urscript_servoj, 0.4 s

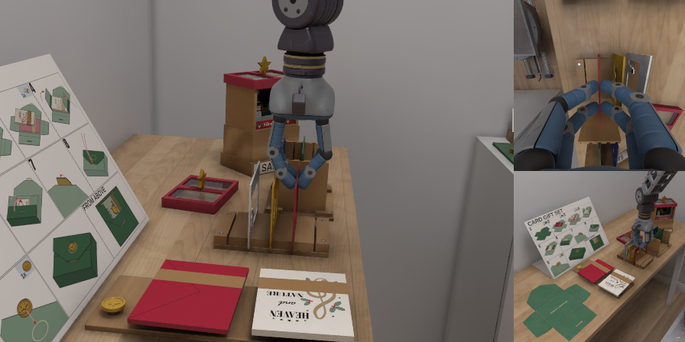R joints 29 24 117 0 38 -29, 708 -230 109, 0 0 -100, 100 0 0, 0, tips 18 -7 147, 18 8 148, -18 8 147, -18 -8 147. Torso joints 380. Camera 686 608 383, 9 -95 -31, -99 -11 4
servoj([0.5041, 0.4232, 2.0495, -0.0014, 0.6705, -0.5034])
rq_move(255)
set_thumb([0.018, -0.007, 0.147])
set_index([0.018, 0.008, 0.148])
set_middle([-0.018, 0.008, 0.147])
set_ring([-0.018, -0.008, 0.147])
set_torso([0.380])

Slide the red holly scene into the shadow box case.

servoj([0.5040, 0.3631, 2.0231, -0.0016, 0.7570, -0.5030])
set_thumb([0.018, 0.004, 0.141])
set_index([0.018, -0.009, 0.139])
set_middle([-0.018, -0.007, 0.139])
set_ring([-0.018, 0.006, 0.139])
